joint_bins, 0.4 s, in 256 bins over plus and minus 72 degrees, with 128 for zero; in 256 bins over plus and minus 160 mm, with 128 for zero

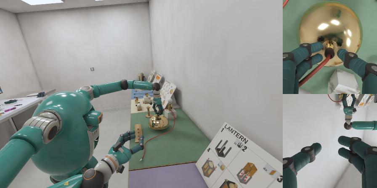R joints -9 80 11 122 -8 28 -4, 421 -264 298, 57 82 0, -82 57 1, 28, tips 0 -23 146, 12 22 147, -12 22 147. L joints 92 51 -75 66 -87 87 155, 593 241 145, 1 0 -100, -52 85 0, 24, tips 0 21 145, 12 -20 146, -12 -20 147. Torso joints 473. Base. Camera 453 -738 643, 1 95 -30, 99 -5 -10

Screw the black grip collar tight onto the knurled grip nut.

128 128 128 128 128 128 128 57 128 128 128 128 128 128 128 128 128 128 128 128 128 128 128 128 23 128 122 128 128 132 128 128 135 128 128 128 128 128
